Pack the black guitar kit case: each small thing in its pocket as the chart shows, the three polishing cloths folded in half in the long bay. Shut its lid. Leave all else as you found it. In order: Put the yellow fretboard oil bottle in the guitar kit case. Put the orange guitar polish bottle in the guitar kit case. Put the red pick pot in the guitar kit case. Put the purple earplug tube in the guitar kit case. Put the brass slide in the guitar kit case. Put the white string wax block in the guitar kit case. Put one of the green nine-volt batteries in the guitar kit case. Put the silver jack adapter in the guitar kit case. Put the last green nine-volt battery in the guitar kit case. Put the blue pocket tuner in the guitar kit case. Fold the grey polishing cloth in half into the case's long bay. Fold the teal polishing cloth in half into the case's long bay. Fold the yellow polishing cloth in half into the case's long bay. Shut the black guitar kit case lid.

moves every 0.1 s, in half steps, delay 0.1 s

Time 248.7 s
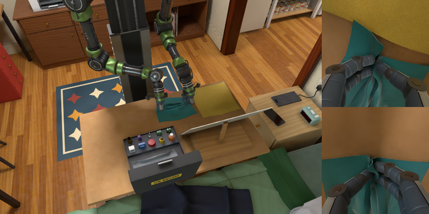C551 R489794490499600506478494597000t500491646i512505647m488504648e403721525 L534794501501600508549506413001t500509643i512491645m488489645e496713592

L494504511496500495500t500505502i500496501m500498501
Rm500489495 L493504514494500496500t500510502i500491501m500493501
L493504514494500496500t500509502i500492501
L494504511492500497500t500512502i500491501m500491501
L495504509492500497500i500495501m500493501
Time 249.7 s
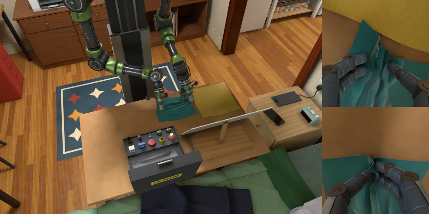C551 R490794490499600506478494597000t500491646i512506647m488504648e403721525 L532794504504600501550499413039t500532646i512476647m488476646e495710599

L496504510t500507499i500493500m500485500
L494504511t500500499i500495500m500486500
L494504511t500499500i500495500m500486500
L493504509t500497500i500496500
L495504509t500501501i500501500
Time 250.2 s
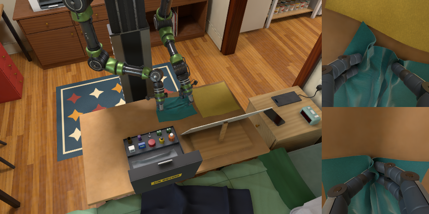C551 R490794490499600506478494597000t500491646i512505647m488504648e403721525 L531794505504600502550499413053t500535645i512469647m488462646e495710600

L495504509t500501500i500501500m500498501
Li500498500m500502501
L497504508i500495500m500504501
L498504505
Lm500502501
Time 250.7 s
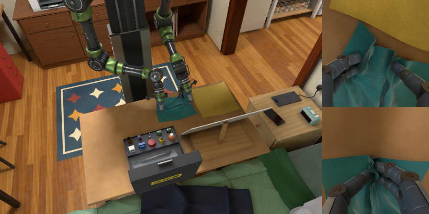C551 R490794490499600506478494597000t500491646i512505647m488504648e403721525 L530794506504600502550500413053t500536645i512466646m488464646e495709601

hold
Lm500501501
L500502500
L501494502495500498500
L501484502492500497500t500499500i500501500
L501474502
L499470503t500500501i500501500
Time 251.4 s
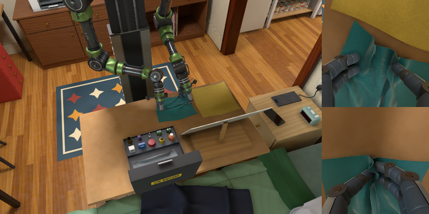C551 R490794490499600506478494597000t500491646i512506647m488504648e403721525 L531793506505600499550497413053t500536645i512465646m488466647e495708603

L498472501t500496500i500503500m500504500
L499476498t500497500i500503500
L502484495m500503499
L501490493t500493499i500505499m500505499
L503496492t500499500i500501500m500501500
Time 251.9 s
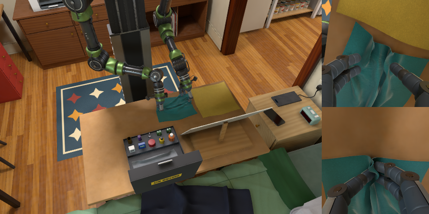C551 R490794490499600506478494597000t500491646i512505647m488504648e403721525 L531787506505600499550496413047t500533645i512468647m488469647e494708604

L504498490t500496500i500503500m500503500
L504502490
L504502490t500496500i500504500m500505500
L502504490t500495500i500504500m500505500
L503506492i500504500m500505500
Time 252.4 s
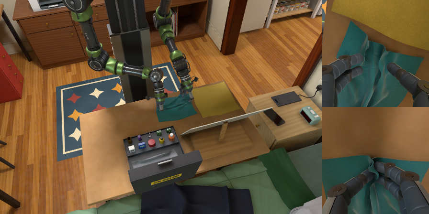C551 R490794490499600506478494597000t500491646i512506647m488504648e403721525 L532787503505600499550496413037t500527645i512472646m488474646e495709601

L500512496t500496500i500504500m500505500
L500516500t500497500i500504500m500503500
L498520501i500501500m500501500
L499524503t500495498i500504499m500504499
L499526503t500499500i500501500m500501500
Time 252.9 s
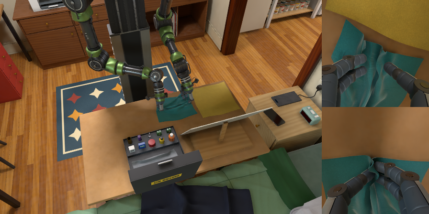C551 R490794490499600506478494597000t500491646i512505647m488504648e403721525 L532789502505600499550496413027t500522645i512477646m488478646e495710600

L499526503t500496499i500503499m500503499
L499522503t500502501i500500501m500499501
L498518501
L498512501
L499510503
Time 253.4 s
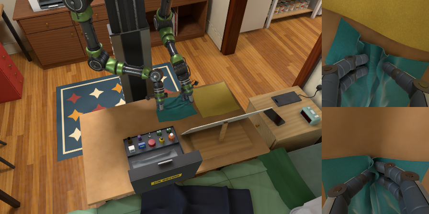C551 R490794490499600506478494597000t500491646i512505647m488504648e403721525 L532794502505600499550496413025t500521645i512479646m488479647e496711599

hold
L499506503
hold
Lm500499500
hold
Lt500498500i500503500m500502500
Lt500497499m500502500
Lt500498500
Lt500497499i500503499
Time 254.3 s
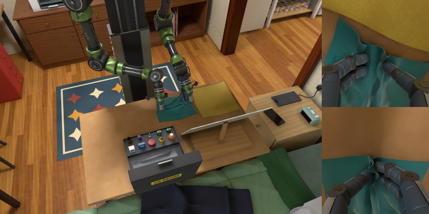C551 R490794490499600506478494597000t500491646i512505647m488504648e403721525 L532794502505600499550497413023t500520645i512480647m488480646e496711598

Lt500494498i500506498m500505499
Lt500491497i500509497m500508498
hold
Lt500494498i500505499m500507498
Lt500496499i500503500m500504499
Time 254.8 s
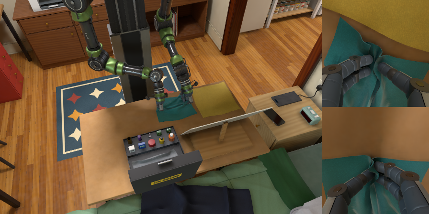C551 R490794490499600506478494597000t500491646i512506647m488504648e403721525 L532795502505600499550497413006t500511642i512488644m488487644e496711598

Li500503500m500503500
Lt500497500i500503500m500503500
Lm500503500
Lt500497499i500503499m500503499
Lt500496499i500504499m500504499
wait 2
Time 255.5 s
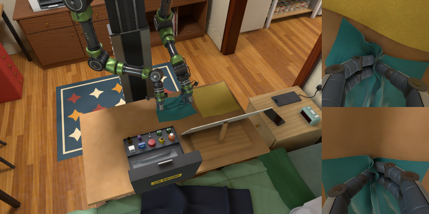C551 R490794490499600506478494597000t500491646i512506647m488504648e403721525 L532795502505600499550496413000t500508642i512491644m488490644e496711598

Lm500504499
Lt500496499i500504499
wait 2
Lm500504499
Li500505499
hold
Lt500495499
Lt500495498
Li500505498m500504499
Lt500494498m500505499
R497498503 L498496501
R494486502499500498500 L497484499m500505498
R493468499497500497500 L496466495504500498500i500506498
R491450495496502495500 L494450492506500498500t500494498i500506498m500505498
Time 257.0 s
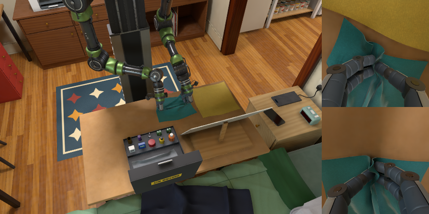C551 R489793490499600506478494597000t500491646i512505647m488504648e401721525 L532793502505600499550496413000t500507643i512492645m488492645e496710599

R488438492493502494500 L490436487507500495500
R481430486493502494500 L486428482507500495500
R474428480493502494500 L479426476i500506498
R471430473495504493500 L474428470501502497500m500506498
R467434468495504493500 L468432466t500494497
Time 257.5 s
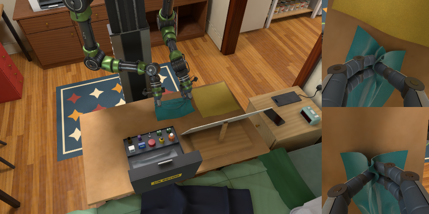C551 R486778486504600501480500598000t500491646i512505647m488504648e395721527 L530778498508600503549499413000t500507644i512492645m488492645e502711598

R464436465497504493500 L465436463498502496500
R462438461498504494500 L462438461i500506498
R462440461498504494500 L462440460498500496500
R462442460496504495500 L461442458498500496500
R460444456495504493500 L460444456498502496500
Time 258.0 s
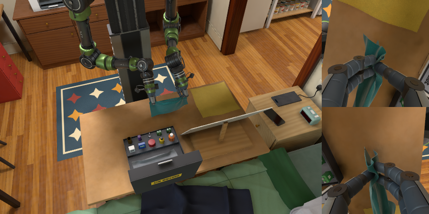C551 R479764478509600499483502598000t500491646i512505647m488504648e390720530 L523764489510599502548497413000t500507644i512493646m488492645e510715592

R458450450495504493500 L458450450497502497500
R456458447 L456458447497502497500
R457466442497504497500 L454466441
R455472439497504497500 L454472437497500497500
R456476436497502497500 L453476435
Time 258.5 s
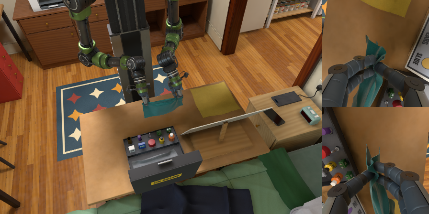C551 R470754466513599496485505599000t500491646i512505647m488504648e389720535 L513754477513599500547494412000t500507644i512493646m488492645e513719577

R453478435497502497500 L453478435497502497500
R455480434497502497500 L453480435
R455480434496502495500 L455480434497502499500
R457480438494502496500 L457480438497500499500
R462482444495502498500 L462482444497500499500
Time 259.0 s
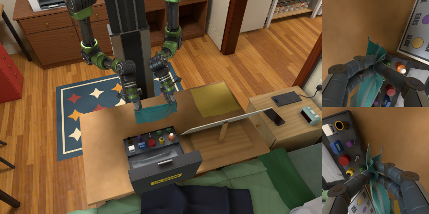C551 R460749451516599494487508599000t500491646i512505647m488504648e393720536 L504749462514599498546491412000t500507644i512493646m488492645e509721560

R469486457 L469486457
R479492470497502499500 L477490471497500499500
R487496484 L486494482
R493498494
hold
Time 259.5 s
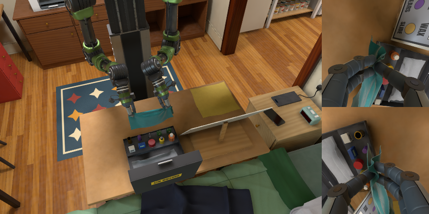C551 R454747443517598492488510599000t500491646i512505647m488504648e396720535 L498746454515599496546490412000t500507644i512493646m488492645e507721552

hold
hold
hold
hold
R502502504
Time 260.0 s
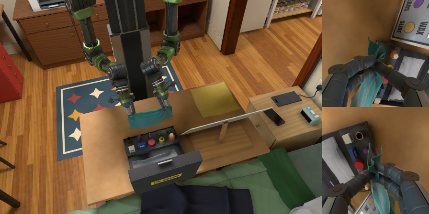C551 R454746443517598492488510599000t500491646i512505647m488504648e396720535 L498746454515599496546490412000t500507644i512493646m488492645e507721552

hold
hold
R502502504
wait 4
R500502489 L501502491
R503502475 L501502476497500499500
R505502455497502499500 L503502455
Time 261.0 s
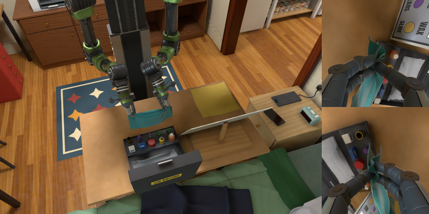C551 R454747442517598492488510599000t500491646i512505647m488504648e397721534 L498746453515599496546489412000t500507644i512493646m488492645e506721550

R505502439 L507504443497500499500
R504502427495502498500 L507504432496500500500
R506502422 L506504426495502498500
R506502420493502499500 L507502423495502498500
R507500419 L509500423495500498500
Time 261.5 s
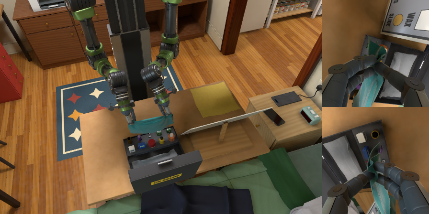C551 R456747427517598490489512599000t500491646i512505647m488504648e404721524 L499747439516598494546487412000t500507644i512493646m488493645e503719539

R507502419493502499500 L509502423495500498500
R507502417 L509502423495500498500t500493497
R509504418495500498500 L511504422495500498500
R512504419495500498500 L513506423496500500500
R515508420 L516508424496500500500
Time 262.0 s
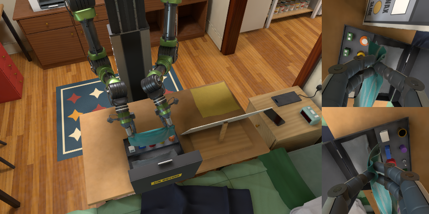C551 R457747408518597486490516598000t500491646i512505647m488504648e410720510 L501747421518598491546484413000t500507644i512493646m488492645e501716525

R519510421496502500500 L520510422496500500500
R522512422496502500500 L524512423496500500500
R522514424 L524514423496500500500
R522514424495500498500 L527514424496500500500
R522516424 L525516425495500498500
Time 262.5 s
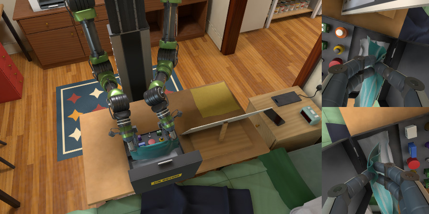C551 R462750390519597484491518598000t500492646i512505647m488504648e415716496 L506750403518598489546482413000t500507644i512493646m488492645e501709511

R523522425 L526522426
R521530431497500499500 L524530432
R517538443 L520536444
R512540456 L515540459
R508536473 L512536476
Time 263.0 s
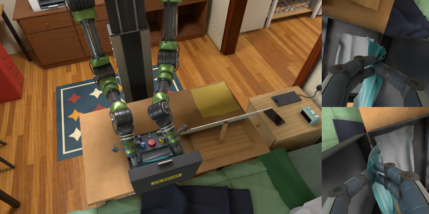C551 R466755376520596483491519598000t500492646i512505647m488504648e419711486 L510755388518597487546480413000t500507644i512493646m488492645e501702500

R505528485 L508528488
R502526495 L505524496
R502528499498500501500 L502528504497500499500
R498536505496500500500 L499534509496500500500
R496540512 L498538516495500498500
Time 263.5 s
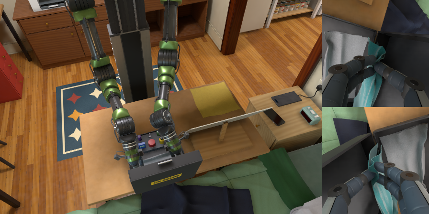C551 R467762371520596482491520598000t500492646i512505647m488504648e421709482 L511762384519597487545479413000t500507644i512493646m488492645e502698496

R492540523495500498500 L496538526495500498500i500506497
R491536530495500498500 L494534533495500498500
R489534535 L492532538
R489532537496500500500 L492530538496500500500
R489532537496500500500 L492532538496500500500
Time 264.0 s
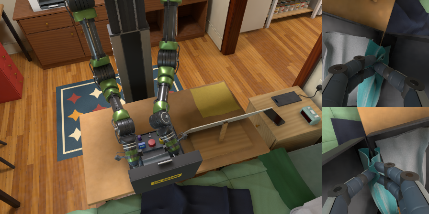C551 R466770375521596479491523597000t500492646i512505647m488504648e419712487 L510770388519597484545476414000t500507644i512493646m488492645e501702500

R489534537496500500500 L491534536495500498500
R490532534 L491534536
R490534534497500499500 L491534536497500499500
R489534535495500498500 L491532536496500500500
R489534537 L492532538
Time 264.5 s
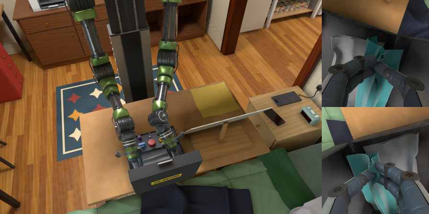C551 R464778382521595476491526596000t500492646i512505647m488504648e416716495 L508778396520596481545474415000t500507644i512493645m488492645e501708508

R489534537 L492532538495500498500
R490532534496500500500 L491532536
R490534534496500500500 L491532536495500498500
R490534534 L490532534
R490532532497500499500 L492530534
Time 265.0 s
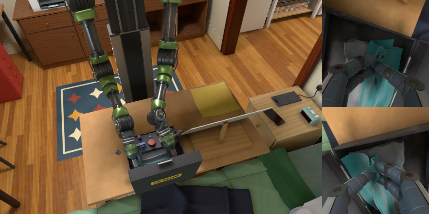C551 R462785389522594473491529595000t500492646i512505647m488504648e413718502 L506785402521595478545470416000t500507644i512493645m488493645e501711515

R491528530 L493526531
R492522523 L495520524
R494516518 L497516519
L498508512
hold
